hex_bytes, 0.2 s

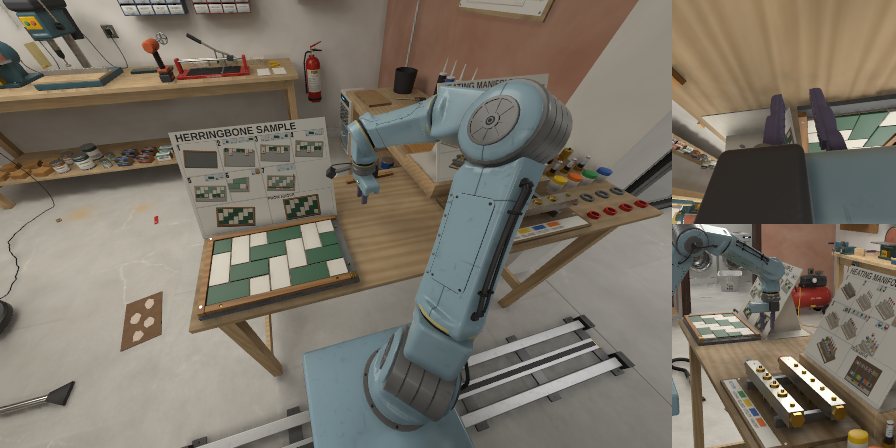R 77 453 549, 1 100 0, 29 0 -96, 26. Base. Head -15 47. Camera 534, 0 73 68, 100 0 0

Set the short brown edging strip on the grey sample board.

9C460582C7F37F17DFA3E800800800800800
